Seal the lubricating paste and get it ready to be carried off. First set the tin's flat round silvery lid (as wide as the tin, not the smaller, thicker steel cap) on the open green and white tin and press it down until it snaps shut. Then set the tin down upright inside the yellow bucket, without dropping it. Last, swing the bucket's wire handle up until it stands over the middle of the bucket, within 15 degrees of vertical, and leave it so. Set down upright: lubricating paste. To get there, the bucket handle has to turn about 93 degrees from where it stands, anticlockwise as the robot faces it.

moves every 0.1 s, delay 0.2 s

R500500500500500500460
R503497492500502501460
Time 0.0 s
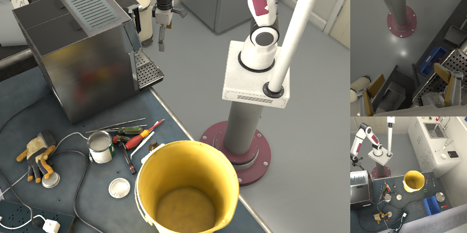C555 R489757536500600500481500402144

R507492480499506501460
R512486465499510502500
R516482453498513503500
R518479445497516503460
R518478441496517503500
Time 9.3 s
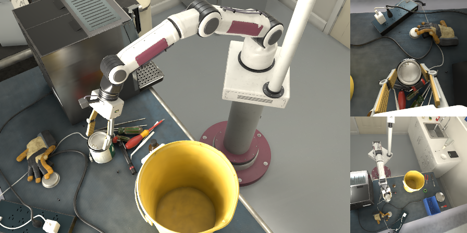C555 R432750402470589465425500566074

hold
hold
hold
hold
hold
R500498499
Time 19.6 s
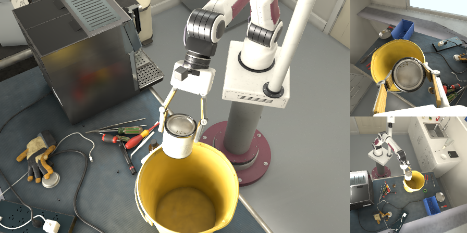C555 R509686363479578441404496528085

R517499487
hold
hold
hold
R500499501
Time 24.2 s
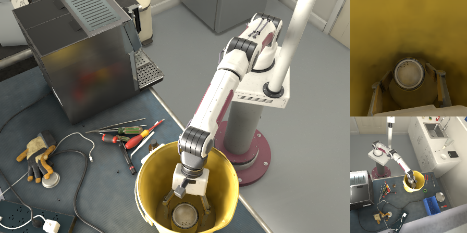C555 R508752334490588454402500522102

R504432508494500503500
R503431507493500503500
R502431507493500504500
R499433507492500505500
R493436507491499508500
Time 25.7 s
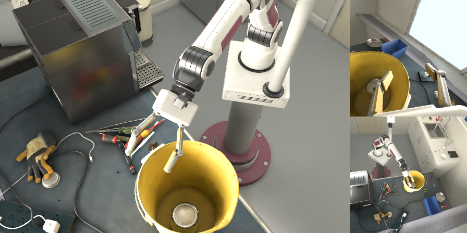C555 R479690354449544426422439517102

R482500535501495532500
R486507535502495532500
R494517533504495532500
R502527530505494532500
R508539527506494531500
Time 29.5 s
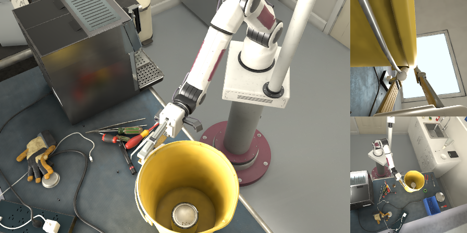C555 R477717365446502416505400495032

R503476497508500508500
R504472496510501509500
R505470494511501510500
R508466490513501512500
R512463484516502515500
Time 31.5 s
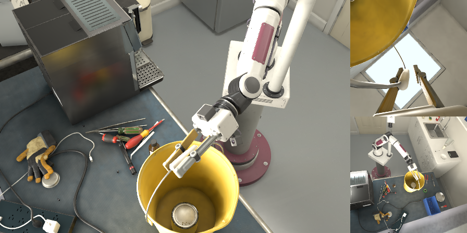C555 R502680337434516427559452435032

hold
R500500499500500501500
hold
hold
hold
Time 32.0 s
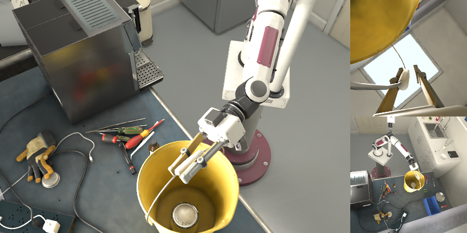C555 R504680335433516427561456434032

R503491512500500500538
R506482524
R511469538
R515465542
R516465539
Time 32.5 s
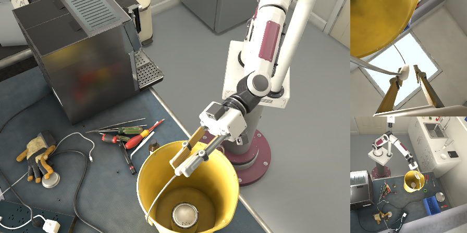C555 R506673343433516427561456434063

R513472531
R508483519
hold
hold
hold
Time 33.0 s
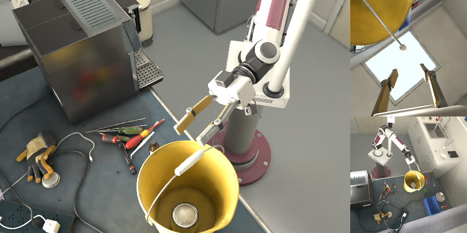C555 R510664354433516427561456434070

hold
R500500500
hold
hold
hold
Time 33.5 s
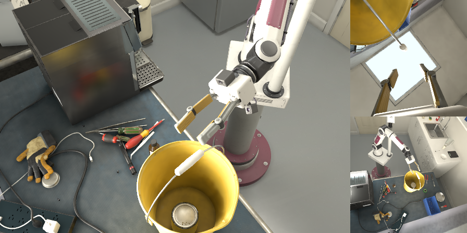C555 R511664354433516427561456434070

hold
hold
hold
hold
hold
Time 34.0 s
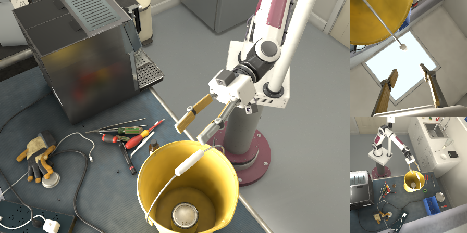C555 R511664354433516427561456434070

done
